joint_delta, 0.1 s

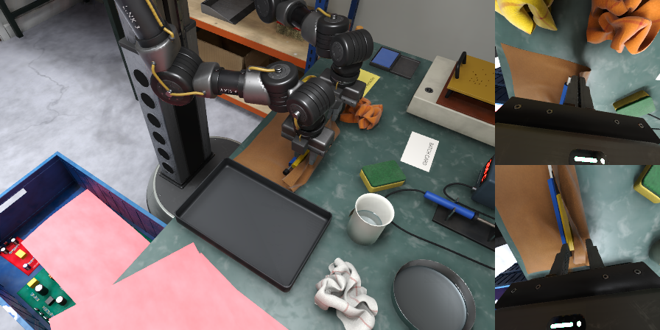R joints 8 -8 -20 91 32 -100 -101, 446 -99 69, 0 17 -98, 100 0 0, 31. L joints 10 -7 -23 90 -9 -101 -58, 440 68 71, 0 0 -100, 100 -1 0, 2. Torso joints 866. Base. Camera 637 -634 741, -35 51 -79, 83 56 0

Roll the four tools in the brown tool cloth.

L492502501516499491500501 B500500500
